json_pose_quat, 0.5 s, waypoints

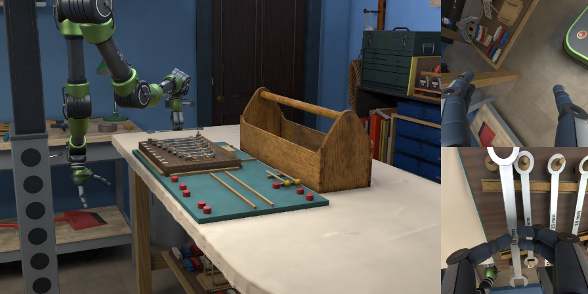R 489 246 1061, 0 -1 -100, -4 -100 1, 6, tips 0 -12 129, 12 11 131, -12 11 131. L 161 452 744, 54 2 -84, -74 -47 -49, 126, tips 0 75 145, 12 -74 147, -12 -74 147. Base. Camera -150 -1919 1528, 35 91 -23, 93 -36 0
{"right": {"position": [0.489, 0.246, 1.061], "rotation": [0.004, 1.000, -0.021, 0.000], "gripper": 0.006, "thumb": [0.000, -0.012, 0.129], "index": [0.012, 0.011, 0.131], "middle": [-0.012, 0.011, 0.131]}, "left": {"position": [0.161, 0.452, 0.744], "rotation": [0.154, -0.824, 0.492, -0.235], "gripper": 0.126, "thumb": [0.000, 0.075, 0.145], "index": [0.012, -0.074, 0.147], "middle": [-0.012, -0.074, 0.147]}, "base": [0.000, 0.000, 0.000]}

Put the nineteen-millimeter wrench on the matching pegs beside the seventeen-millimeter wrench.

{"right": {"position": [0.491, 0.265, 1.052], "rotation": [0.000, 1.000, 0.000, 0.001], "gripper": 0.000, "thumb": [0.000, -0.003, 0.124], "index": [0.012, 0.005, 0.127], "middle": [-0.012, 0.005, 0.128]}}
